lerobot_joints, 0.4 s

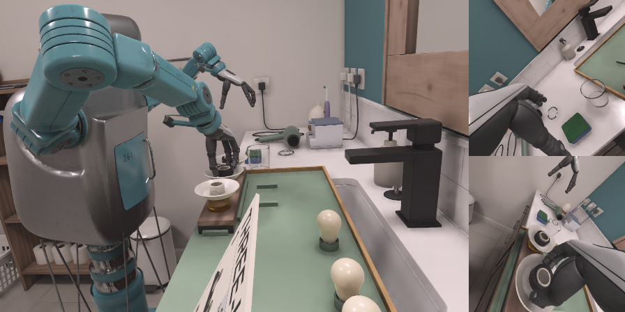R joints 134 37 -124 125 93 -31 21, 423 -62 111, 0 0 -100, 44 90 0, 56, tips 15 11 125, 24 83 126, 6 83 126. L joints 124 82 -83 129 -95 86 -132, 428 333 227, 0 0 -100, -100 0 0, 96, tips 15 12 123, 21 -106 124, 4 -106 125. Torso joints 257. Base. Camera 567 -836 368, -14 95 -28, 99 11 -9
{"right_j1.pos": 134.1, "right_j2.pos": 37.4, "right_j3.pos": -124.1, "right_j4.pos": 124.5, "right_j5.pos": 93.5, "right_j6.pos": -30.7, "right_j7.pos": 20.6, "right_grip.pos": 59, "right_thumb_x.pos": 15.3, "right_thumb_y.pos": 11.4, "right_thumb_z.pos": 124.7, "right_index_x.pos": 24.2, "right_index_y.pos": 82.6, "right_index_z.pos": 125.5, "right_middle_x.pos": 6.2, "right_middle_y.pos": 82.6, "right_middle_z.pos": 125.8, "left_j1.pos": 123.7, "left_j2.pos": 81.5, "left_j3.pos": -83.2, "left_j4.pos": 129.2, "left_j5.pos": -95.4, "left_j6.pos": 86.5, "left_j7.pos": -132.2, "left_grip.pos": 100, "left_thumb_x.pos": 15.2, "left_thumb_y.pos": 12.0, "left_thumb_z.pos": 123.1, "left_index_x.pos": 21.2, "left_index_y.pos": -105.7, "left_index_z.pos": 124.2, "left_middle_x.pos": 4.1, "left_middle_y.pos": -106.2, "left_middle_z.pos": 125.3, "t1.pos": 256.9, "forward.pos": 0.0, "left.pos": 0.0, "turn_left.pos": 0.0}

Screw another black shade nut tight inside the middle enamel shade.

{"right_j1.pos": 109.8, "right_j2.pos": 39.1, "right_j3.pos": -97.7, "right_j4.pos": 108.2, "right_j5.pos": 119.8, "right_j6.pos": -56.3, "right_j7.pos": -40.2, "right_grip.pos": 59, "right_thumb_x.pos": 15.2, "right_thumb_y.pos": 11.4, "right_thumb_z.pos": 124.7, "right_index_x.pos": 24.2, "right_index_y.pos": 82.8, "right_index_z.pos": 125.5, "right_middle_x.pos": 6.2, "right_middle_y.pos": 82.5, "right_middle_z.pos": 125.8, "left_j1.pos": 123.8, "left_j2.pos": 81.5, "left_j3.pos": -83.1, "left_j4.pos": 129.1, "left_j5.pos": -95.2, "left_j6.pos": 86.6, "left_j7.pos": -132.3, "left_grip.pos": 100, "left_thumb_x.pos": 15.2, "left_thumb_y.pos": 12.0, "left_thumb_z.pos": 123.1, "left_index_x.pos": 21.2, "left_index_y.pos": -105.7, "left_index_z.pos": 124.2, "left_middle_x.pos": 4.1, "left_middle_y.pos": -106.2, "left_middle_z.pos": 125.3, "t1.pos": 255.9, "forward.pos": 0.0, "left.pos": 0.0, "turn_left.pos": 0.0}
